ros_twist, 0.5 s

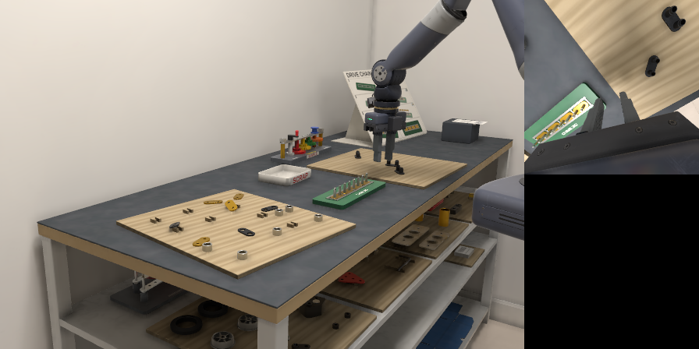R 506 57 73, 1 0 -100, -4 -100 0, 32. Base. Camera -447 1120 381, 79 -55 -25, -57 -82 1

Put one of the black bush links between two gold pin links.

twist: {linear: {x: 0.031, y: -0.138, z: -0.012}, angular: {x: 0.03, y: 0.00, z: -0.69}}
gripper: {position: 0.032}
cmd_vel: {linear: {x: 0.000, y: 0.000}, angular: {z: 0.000}}
